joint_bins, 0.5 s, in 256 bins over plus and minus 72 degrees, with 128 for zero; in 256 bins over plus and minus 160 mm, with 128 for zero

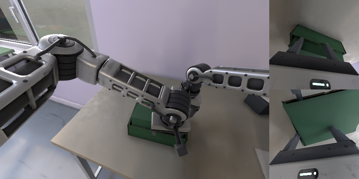R joints 92 19 -110 73 -76 64 51, 519 -55 100, 1 18 -98, 1 98 18, 105. L joints 93 9 -110 101 -107 72 105, 411 -23 99, 27 0 -96, -12 99 -4, 71. Torso joints 413. Base. Camera 122 21 519, 76 20 -62, 25 -97 0

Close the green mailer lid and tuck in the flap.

129 123 125 126 126 132 131 243 130 126 126 133 121 130 131 165 128 128 128 128
